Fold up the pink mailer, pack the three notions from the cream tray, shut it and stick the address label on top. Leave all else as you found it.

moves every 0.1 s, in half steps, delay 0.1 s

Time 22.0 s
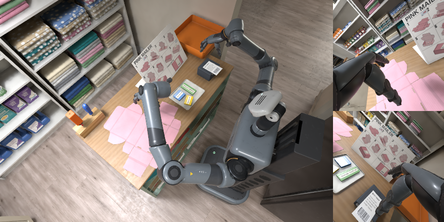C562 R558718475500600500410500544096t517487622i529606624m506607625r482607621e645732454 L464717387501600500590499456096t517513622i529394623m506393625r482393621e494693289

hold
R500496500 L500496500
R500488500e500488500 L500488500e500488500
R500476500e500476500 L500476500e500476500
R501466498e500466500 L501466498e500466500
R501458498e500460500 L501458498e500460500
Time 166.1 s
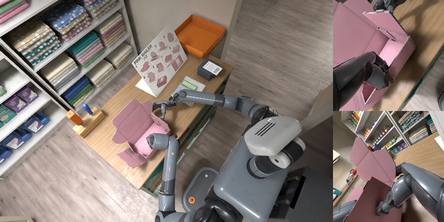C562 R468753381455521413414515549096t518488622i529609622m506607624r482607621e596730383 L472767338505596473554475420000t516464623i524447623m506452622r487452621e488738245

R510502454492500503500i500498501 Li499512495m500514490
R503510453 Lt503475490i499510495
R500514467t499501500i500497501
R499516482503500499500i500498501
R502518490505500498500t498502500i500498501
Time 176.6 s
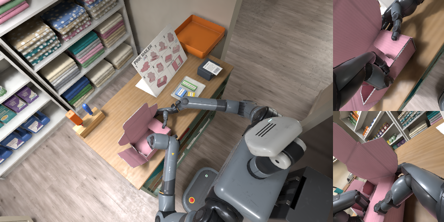C562 R470760374455520413414517548096t523491622i529606623m506607624r482607621e598732379 L473767339505596473554475419000t517464623i524447624m506452622r487452621e488738245

Rt485502499i500497501
Rt484502499
Rt483502499i500497501
Rt482503499i500498501
Rt482503499
Rt481503499
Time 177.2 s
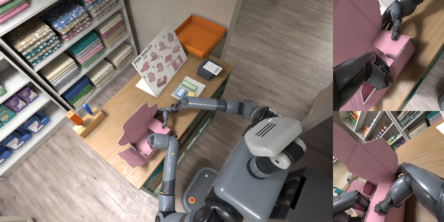C562 R470760374455520413414518548096t521491622i529603624m506607624r482607621e598732379 L473767339505596473554475420000t517464623i524447624m506452622r487452621e488738245

Ri500501500
Ri500502499
Rt482503498i500503498
Ri500502498
hold
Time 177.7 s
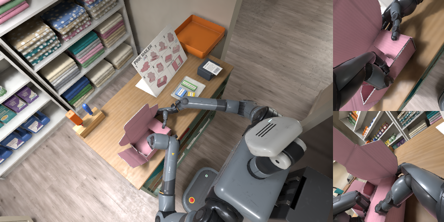C562 R470760374455519413414518548096t520492622i529602625m506607624r482607621e598732379 L473767339505596473554475420000t517464623i524447624m506452622r487452621e488738245

Ri501506497
hold
Ri501506497
hold
Ri501506497
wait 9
Ri500503498
hold
hold
hold
hold
hold
hold
hold
hold
Lt502475489i499512494m500510494
hold
hold
R505516504
R507516503
R511516500
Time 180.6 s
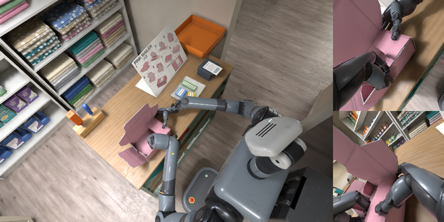C562 R470760374455520413414518549096t520491622i529606623m506607624r482607621e598732380 L473767339505596473554475420000t517464623i524447624m506452622r487452621e488738245

R511516500
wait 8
Lt501477491i499511496m500509495
Lt500489497i500505498m500504498
Ri500503498 Lt500501500i500499500m500499500
Lr500499500
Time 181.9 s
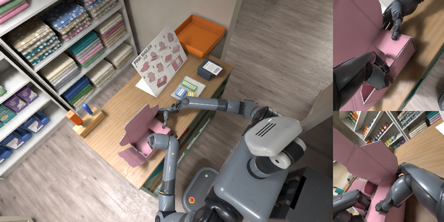C562 R471759374455520413414518548096t520494623i529606623m506607624r482607621e599732379 L473767339505596473554475420000t517464623i524446624m506452622r487452621e488738245

Lt500502500i500499500m500498500r500498500
Lt500502500i500499500m500498500r500497500
Lt500504500i500497500m500496500r500495500
Lt500509500i501489500m500488501r499488500
Lt500514500i502484500m500483501r498479500
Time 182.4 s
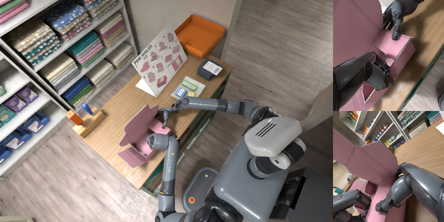C562 R471759373455520413414518548096t520494623i529606624m506607624r482607621e599732379 L472767338505596473554475420005t517467623i524443624m506449622r487449621e488738245

Lt500515500i502482501m500479502r498476500
Ri500504498 Lt500510500m500484501
Ri501505497 Lm500490501r499492500
hold
hold
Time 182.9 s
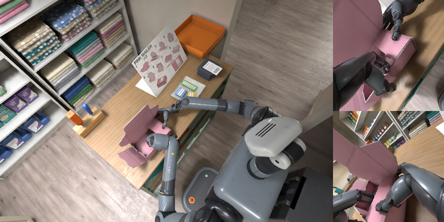C562 R471759373455520413414518548096t520495623i529606623m506607624r482607621e599732379 L472767338505596473554475420042t517483623i526423625m506425624r485423621e488738245

Ri501505497
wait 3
L499500502
L499480502
L499454502
L496434500503508499500
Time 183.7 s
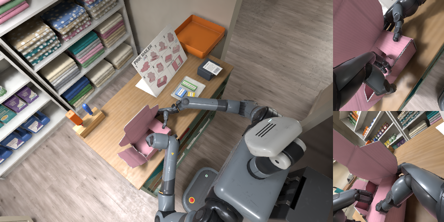C562 R471759373455520413414518549096t520495623i529608623m506607624r482607621e599732379 L472764338505596473554475419044t517484623i526423625m506423625r485423621e487737245

L488424497507518499500
L478434490512528497500
L469454486517534497500
L464468482520538496500
L462470476521540496500
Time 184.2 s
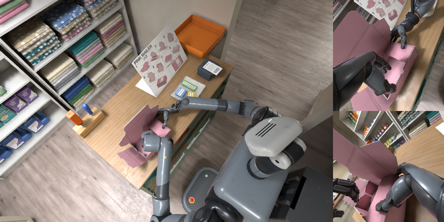C562 R471759373455520413414518549096t520495623i529608623m506607624r482607621e599732379 L466747336502599485530485406044t517484623i526423625m506423625r485423621e482734240

L454472466521540496500
L443474452520540496500
L435478440518538495500
L432480432517534497500
L431482429517532497500
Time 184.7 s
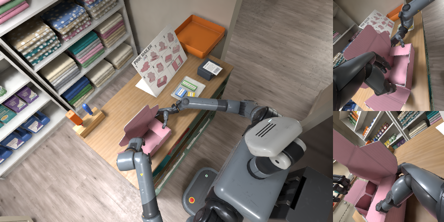C562 R471759373455520413414518549096t520495623i529608623m506607624r482607621e599732379 L453741324504600502497502400044t517484623i526423625m506423625r485423621e481731228

L433484430515532496500
L431490429515534496500
L428496430517536497500
L429508433517538497500e480484506
L432518436518538495500
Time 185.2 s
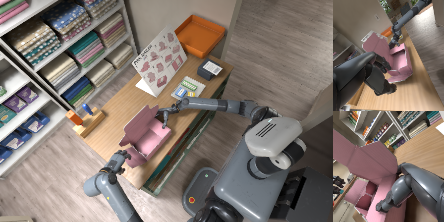C562 R471759373455520413414518549096t520495623i529608623m506607624r482607621e599732379 L434738306510598517466519408044t517484623i526423625m506423625r485423621e479725220

L449536457518540495500
L470552484519540497500
L488544501512528497500
L498520505504512500500
hold
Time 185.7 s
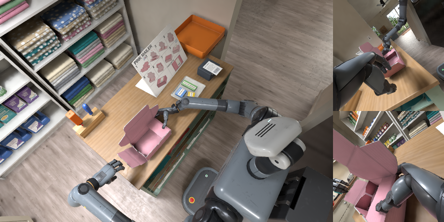C562 R471759373455520413414518548096t520494623i529608623m506607624r482607621e599732379 L425747299522594527442535427044t517484623i526423625m506423625r485423621e473722227

hold
hold
Ri500503498
L498502504
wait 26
Ri500504498
hold
hold
hold
hold
hold
hold
hold
hold
hold
hold
hold
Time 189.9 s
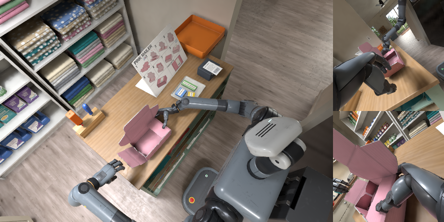C562 R471759373455520413414518548096t520494623i529608623m506607624r482607621e599732379 L425747299521594527441534427044t517484623i526423625m506423625r485423621e473722227

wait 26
Ri500503498
hold
hold
hold
hold
hold
hold
hold
hold
hold
hold
hold
hold
Ri500504498
hold
hold
hold
hold
hold
Ri500504497
hold
hold
hold
L499534522502504496500
L503562543504508495500
L519548555501506498500
L537510558497502503500
L549490557495500506500
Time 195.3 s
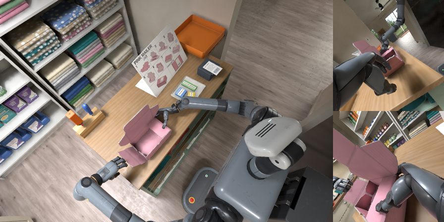C562 R471760374455520413414518548096t520493622i529608623m506607624r482607621e599732379 L428755307524593527439536429044t517484623i526423625m506423624r485423621e473725233

L550484560495500506500
L548484559490500507500
L547484561487500509500
L547490561486500511500
L546498558485500513500m500499500
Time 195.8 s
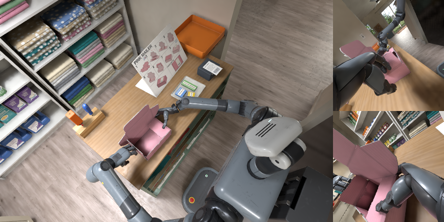C562 R471759374455520413414518548096t520494623i529608623m506607624r482607621e599732379 L440752321517597520437526427044t517484623i526423625m506423624r485423621e475727236

L542510552482500516500
Ri500502499 L535524544481500518500
Ri500499500 L525538533483500514500m500498500
L513548519483500512500i500495500
Ri500499500 L507552510486500511500i501494500m500501500
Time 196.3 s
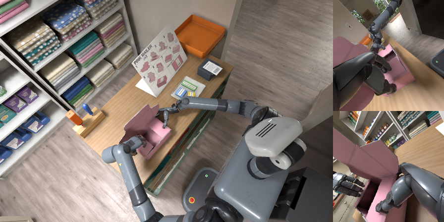C562 R471759374455520413414518548096t519494622i529605624m506607624r482607621e599732379 L450757332502600503434503425043t517484623i526426625m506422624r485423621e475728242

Ri500502499 L502548505489498510500m500501500
L499532502i500498500
Ri500505498 L497514501i500501500
Lm500500501
Ri501506498 Li500502500
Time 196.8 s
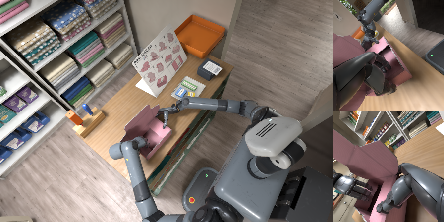C562 R471760374455520413414518548095t517494622i529603625m506607624r482607621e599732379 L451764333496600496435495424045t517484623i526421624m506423624r485423621e475728242

L497504501
hold
Ri500501499
Rt486501498i500499500
Lm500501500
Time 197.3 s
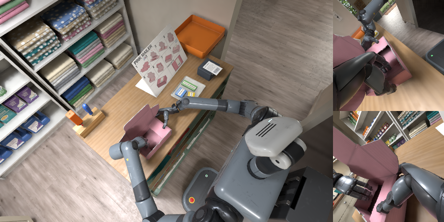C562 R471760374455520413414518548096t517494622i529608623m506607624r482607621e599732379 L451764333496600497435495424045t517484623i526423625m506422625r485423621e475728242

Ri500497501
Ri500496501
Ri500496501
Ri500497501
Ri500499501
hold
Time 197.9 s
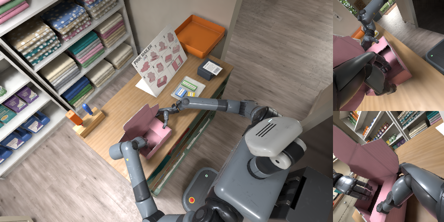C562 R471760374455520413414518548095t517494622i529603624m506607624r482607621e599732379 L451764333496600497435495424045t517484623i526423625m506422625r485423621e475728242

Lm500502499
Ri500501499
Rt487500499i500502499
hold
hold
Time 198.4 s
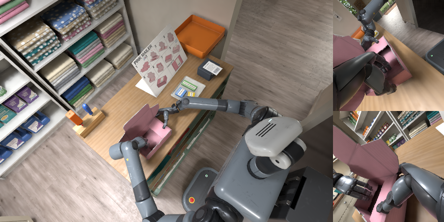C562 R471760374455520413414518548096t517494623i529605623m506607624r482607621e599732379 L451765333496600496435495424044t517484623i526423624m506422624r485423621e475728242

R504516502i500501500 Lm500502500
hold
Ri500498501
Ri500499500
Rt487501498
Ri500501499
Ri500501500
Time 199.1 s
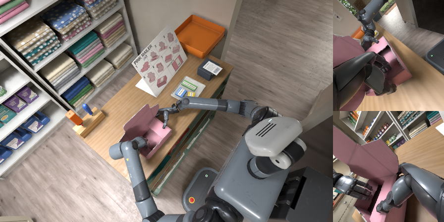C562 R471760374455520413414518548096t518494623i529605623m506607624r482607621e599732379 L451764333496600496435495424044t517484623i526423624m506423625r485423621e475728242

hold
Lm500503500
hold
hold
hold
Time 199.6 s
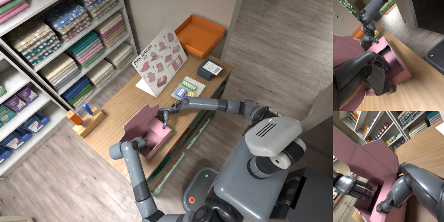C562 R471760374455520413414518548096t518494622i529606623m506607624r482607621e599732379 L451764333496600496435495424044t517484623i526423624m506423625r485423621e475728242

hold
Rt487500499
hold
Lm500502499
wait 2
Rt488500498
Rt488501498
hold
Rt488501499
hold
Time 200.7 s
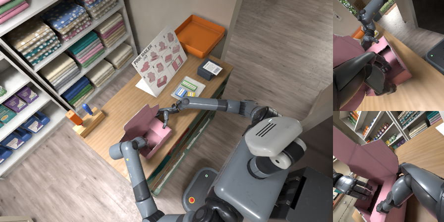C562 R471760374455520413414518548096t518494622i529606624m506607624r482607621e599732379 L451764333496600496435495424044t517484623i526423624m506423624r485423621e475728242

Rt488500498 Lm500501500
Rt488500498
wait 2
Ri500500499
hold
Ri500501499
Ri500499501
Ri500499501
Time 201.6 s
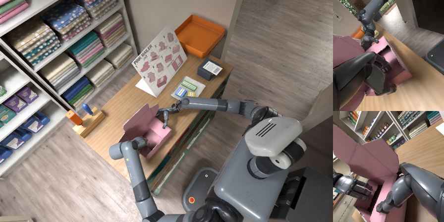C562 R471760374455520413414518548096t518494622i529606623m506607624r482607621e599732379 L451764333496600496435495424044t517484623i526423624m506423624r485423621e475728242

Ri500497501
Ri500499500
Lm500500501
hold
Ri500499500
Ri500498500
Ri500497501
Ri500497501
Ri500496501 Lm500501499
